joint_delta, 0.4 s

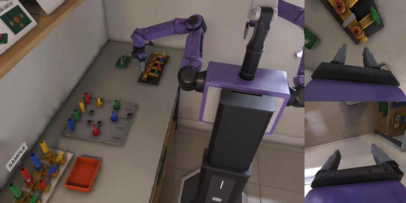R joints 135 10 54 68 106 107 -171, 544 -59 291, 0 0 -100, 0 100 0, 94. L joints 120 -3 -70 104 85 -79 64, 354 576 105, 0 1 -100, -75 -66 -1, 50. Torso joints 736. Base. Camera -910 156 1046, 71 19 -68, 26 -97 -1

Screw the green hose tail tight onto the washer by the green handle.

L523565422607505523307500 B500500500
